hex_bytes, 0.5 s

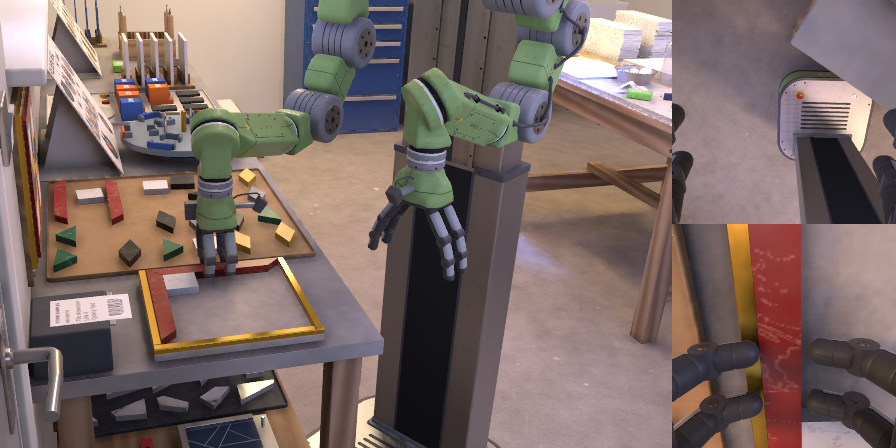R -185 655 1283, -1 100 1, 30 1 -95, 28, tips 18 -22 131, 18 22 131, -18 22 131, -18 -22 130. L 156 545 1152, 0 100 0, -76 0 65, 126, tips 18 74 147, 18 -74 147, -18 -74 147, -18 74 147. Base. Camera 682, 2 40 92, 100 -5 0

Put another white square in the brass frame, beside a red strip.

73D66470F8008018B1B238007918168008547FF80085C80180079B801800800800800800800000800800800800800800800800800800800800800800800
